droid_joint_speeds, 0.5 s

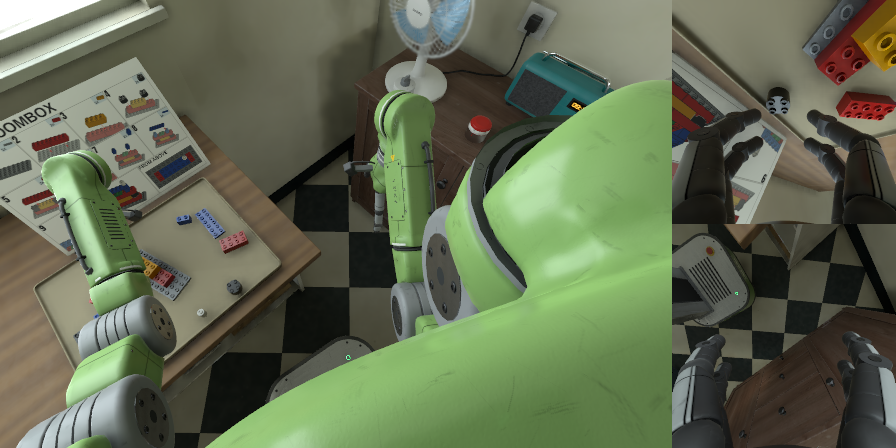R joints 27 -40 75 84 109 162 108, 360 -331 917, 3 1 -100, 89 -45 3, 126, tips 18 -74 147, 18 74 147, -18 74 147, -18 -74 147. L joints -3 31 9 64 118 115 116, 654 270 861, 18 40 -90, -91 42 1, 50, tips 18 33 147, 18 -33 146, -18 -33 147, -18 33 146. Torso joints 711. Base. Camera 87 -35 1538, 39 -25 -89, -54 -84 0

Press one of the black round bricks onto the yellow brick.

[0.00, 0.00, 0.00, 0.00, 0.00, 0.00, 0.00, 0.00, 0.000, 0.000, 0.000, 0.000, 0.000, 0.000, 0.000, 0.000, 0.000, 0.000, 0.000, 0.000, 0.00, 0.11, -0.09, -0.14, 0.03, -0.11, 0.18, 0.60, 0.000, 0.000, 0.000, 0.000, 0.000, 0.000, 0.000, 0.000, 0.000, 0.000, 0.000, 0.000, 0.000, 0.000, 0.000, 0.000]
